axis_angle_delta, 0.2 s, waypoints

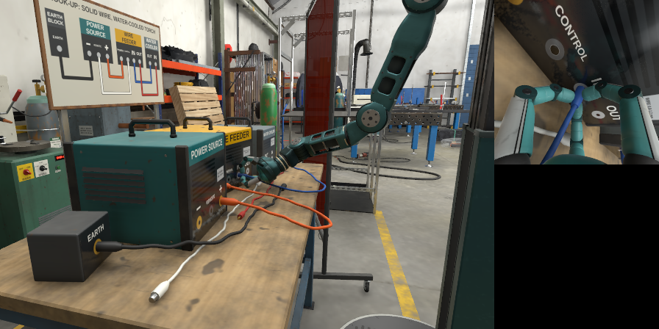R 625 8 45, 94 -5 -34, 12 -88 46, 12, tips 0 -13 134, 16 9 135, -10 6 135. Base. Camera 116 1028 344, 42 -88 -22, -90 -43 -1

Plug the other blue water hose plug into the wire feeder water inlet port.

position: 1.1 0.0 0.0; rotation: -0.91 0.39 -0.13 0.2; gripper: 0.0; thumb: 0.0 1.8 -1.4; index: -2.7 -1.6 -2.5; middle: 2.4 -1.4 -2.4
